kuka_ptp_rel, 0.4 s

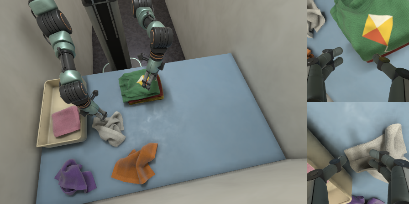R joints 32 -9 55 -8 -85 -51, 594 -163 62, 5 -2 -100, 55 83 2, 46, tips 0 -32 146, 12 31 147, -12 31 147. L joints 15 -7 95 7 -100 -42, 529 141 143, 17 -24 -96, -68 67 -29, 60, tips 0 39 146, 12 -38 147, -12 -38 147. Torso joints 801. Base. Camera 896 45 760, -38 12 -92, 29 96 0

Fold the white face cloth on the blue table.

R: PTP_REL {A1 0.99, A2 0.42, A3 -3.61, A4 0.85, A5 2.47, A6 0.64}
R: GRIP(45.6)
L: PTP_REL {A1 0.09, A2 0.01, A3 -0.17, A4 0.00, A5 0.05, A6 0.01}
L: GRIP(59.9)
